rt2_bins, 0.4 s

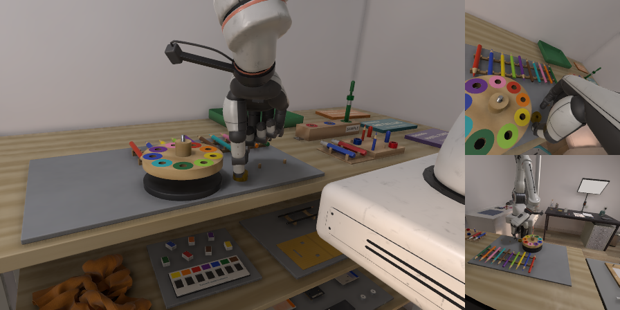R 424 138 48, 0 -1 -100, 74 -67 1, 23, tips 21 36 177, 21 98 179, 9 62 105, -14 58 94, -31 55 84. Base. Camera -51 464 273, 79 -50 -35, -52 -85 4

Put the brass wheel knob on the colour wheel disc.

0 129 128 120 128 128 128 212 128 128 128 128 128 128 128 128 128 128 128 128 128 128 128 128 128 128
